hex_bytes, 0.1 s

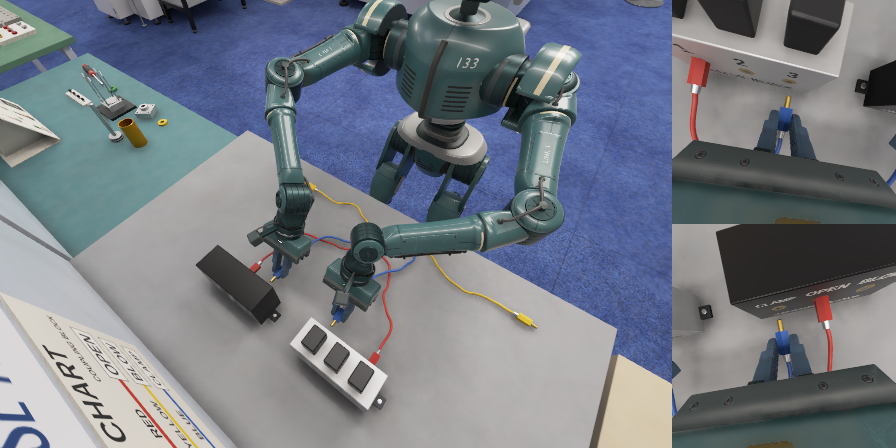R -158 677 328, -27 90 -34, -80 -1 60, 17. L -10 679 220, -26 90 -34, -80 0 60, 17. Base. Camera 735, -2 83 56, 100 3 0

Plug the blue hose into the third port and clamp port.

82680F807800800800FFF8287ED80A800800800FFF800800800
